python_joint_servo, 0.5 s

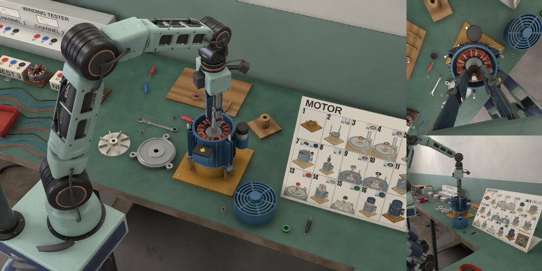R joints 36 14 16 102 -4 65 18, 444 -168 210, -1 0 -100, -60 -80 0, 30. Torso joints 295. Camera -557 -752 1358, 58 36 -73, 51 -86 -2
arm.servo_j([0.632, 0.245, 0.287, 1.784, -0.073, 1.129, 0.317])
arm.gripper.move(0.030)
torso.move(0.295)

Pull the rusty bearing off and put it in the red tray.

arm.servo_j([0.632, 0.221, 0.286, 1.749, -0.065, 1.185, 0.310])
arm.gripper.move(0.020)
